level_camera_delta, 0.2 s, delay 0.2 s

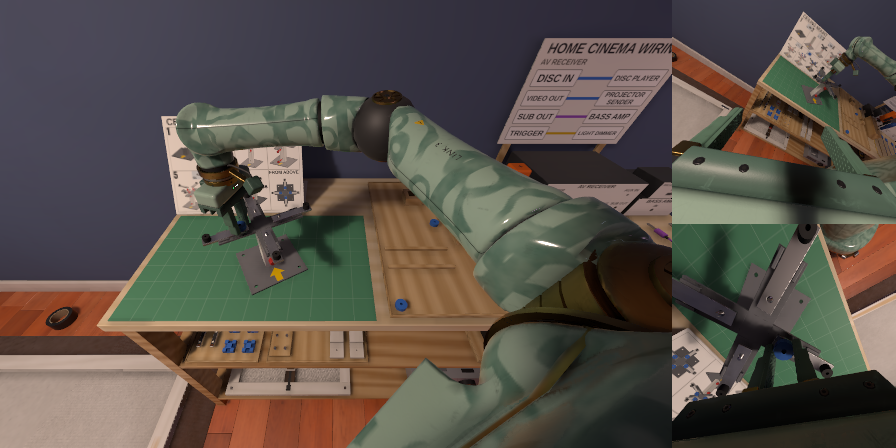R -214 374 405, 0 100 1, -30 1 -96, 24. L -421 218 -149, 1 49 87, 93 -32 17, 110. Base. Head -40 43. Camera 534, 0 68 74, 100 0 0

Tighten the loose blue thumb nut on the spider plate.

R500499500500577500476 L500500500 B500500500
